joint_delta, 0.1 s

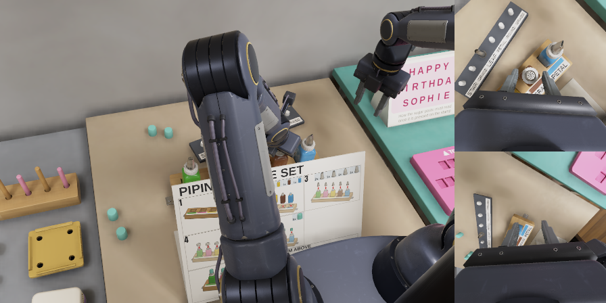R joints -31 30 -39 98 -2 57 57, 467 -228 232, 0 0 -100, -86 -51 0, 47. L joints -17 46 3 112 -59 5 23, 474 -16 122, 33 -39 -86, -76 -65 0, 50. Torso joints 572. Base. Camera -137 352 951, 59 -21 -78, -28 -96 5

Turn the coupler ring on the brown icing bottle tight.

L499501505496508514505500 B500500500
